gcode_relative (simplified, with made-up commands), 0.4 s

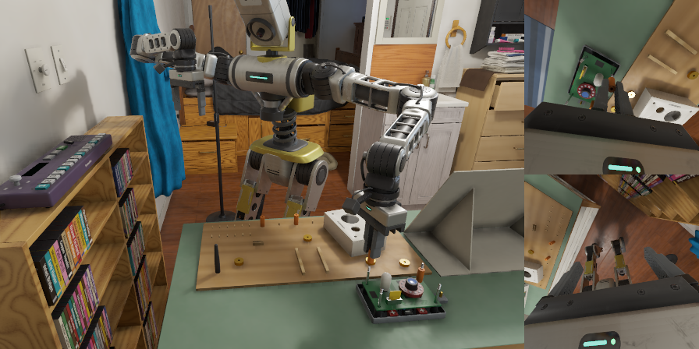R 320 -118 327, 0 0 -100, 0 -100 0, 110. L 393 548 125, 0 0 -100, -51 -86 0, 12. Base. Camera 1013 748 569, -71 -58 -40, -63 78 0

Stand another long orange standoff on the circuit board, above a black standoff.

T2 G91 G1 X-0.3 Y-1.3 Z-16.7 A-0.5 B0.1 C-0.1 S9.3
